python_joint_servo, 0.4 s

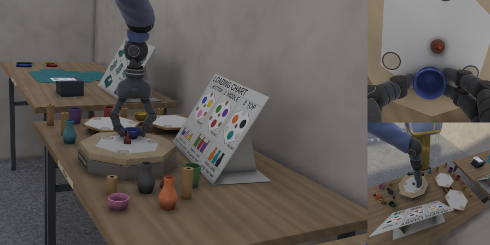R joints 97 50 -123 112 -63 -5 -8, 661 -330 93, 0 0 -100, -92 39 0, 42, tips 0 -33 176, 15 32 177, -15 32 177. Torso joints 759. Base. Camera 152 -1707 507, 44 86 -25, 90 -43 7
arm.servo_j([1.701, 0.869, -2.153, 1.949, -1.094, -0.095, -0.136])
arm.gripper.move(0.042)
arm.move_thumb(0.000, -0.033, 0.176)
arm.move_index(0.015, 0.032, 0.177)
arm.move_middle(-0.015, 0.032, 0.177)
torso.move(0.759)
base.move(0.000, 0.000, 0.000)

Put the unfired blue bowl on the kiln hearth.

arm.servo_j([1.702, 0.869, -2.153, 1.948, -1.095, -0.095, -0.136])
arm.gripper.move(0.053)
arm.move_thumb(0.000, -0.039, 0.176)
arm.move_index(0.015, 0.039, 0.178)
arm.move_middle(-0.015, 0.039, 0.178)
